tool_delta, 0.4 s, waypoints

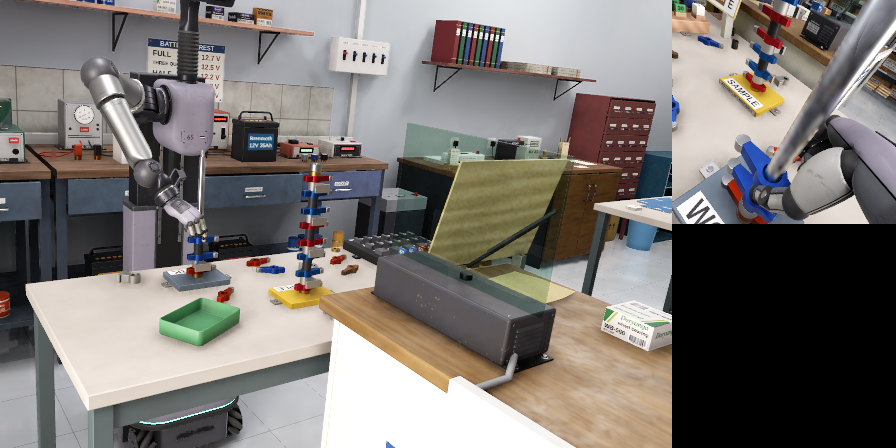R -300 464 1481, 27 90 33, 78 0 -62, 15, tips 13 17 104, 13 53 105, 6 38 53, -9 36 47. Base. Camera 586, 3 26 97, 100 -10 0

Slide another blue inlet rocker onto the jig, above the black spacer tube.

R499500502500500500485t501504499i500496499m500500501r500500500 B500500500
